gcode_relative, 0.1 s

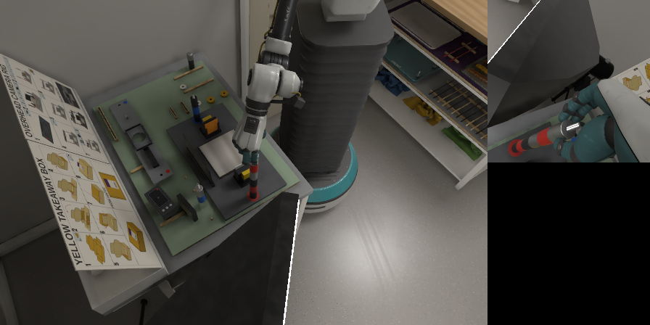R 545 -347 1076, 0 0 -100, 93 -37 0, 20, tips 15 27 125, 24 62 126, 5 62 125, -10 43 56, -22 42 51. Base. Camera 1103 -390 1948, -53 1 -85, 4 100 -1

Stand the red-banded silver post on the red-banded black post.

G91 G1 X0.8 Y-0.3 Z0.5 A0.1 B0.0 C-3.5 S18.4
M100 (index) 0.3 -1.0 0.3
